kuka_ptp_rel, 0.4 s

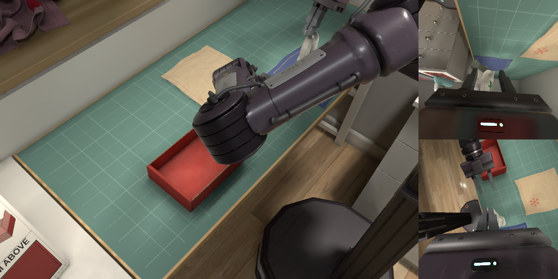R joints 66 56 -79 128 -63 -5 -99, 349 -54 325, 0 50 -86, 97 -22 -13, 3. L joints 44 57 -87 106 -32 5 32, 350 64 171, 0 -71 -70, 100 0 0, 48. Torso joints 921. Base. Camera -25 783 979, 39 -47 -79, -74 -67 3

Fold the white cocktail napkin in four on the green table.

R: GRIP(0.0)
